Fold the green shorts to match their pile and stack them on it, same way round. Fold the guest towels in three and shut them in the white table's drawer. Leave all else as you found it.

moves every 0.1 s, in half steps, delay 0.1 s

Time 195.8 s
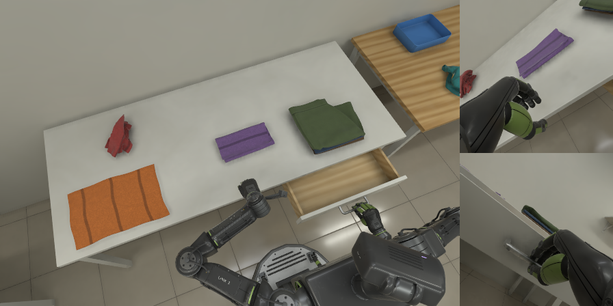C565 R649840332473565571475424560002t516538624i523554625m504554626r488556622l473552609e708765299 L522792337506600503532501405031t515476624i521430625m504430625r487430621l473428609e467750264

R508490486
R508490486
R508490486503502504500
R508490486
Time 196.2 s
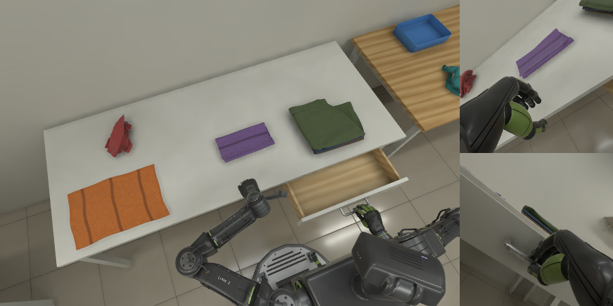C565 R650840330473564571475424559002t516538624i523554625m504554626r488556622l473552609e708766298 L522792337506600503532501405031t515476624i521430625m504430625r487430621l473428609e467750264

R508490486
R508492486
R508492486
R507490484
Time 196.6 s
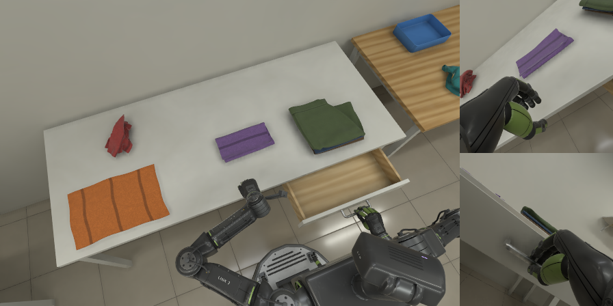C565 R651840327472564572476423559002t516538624i523554625m504554626r488556622l473553609e708766297 L522792337506600503532501405031t515476624i521430625m504430625r487430621l473428609e467750264

R507490484
R508492486
R506492487
R508490486
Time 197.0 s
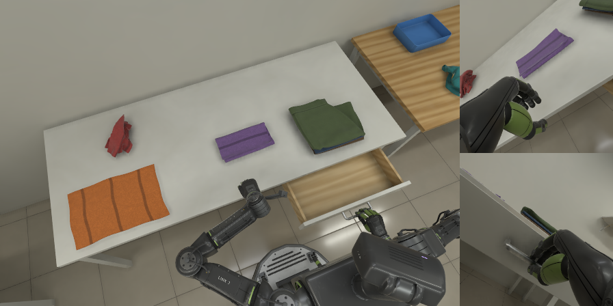C565 R652840325472564572476423559002t516538624i523554625m504554626r488556622l473553610e708767297 L522792337506600503532501405031t515476624i521430625m504430625r487430621l473428609e467750264

R507490484500502502500
R508492486
R506492487
R508492486
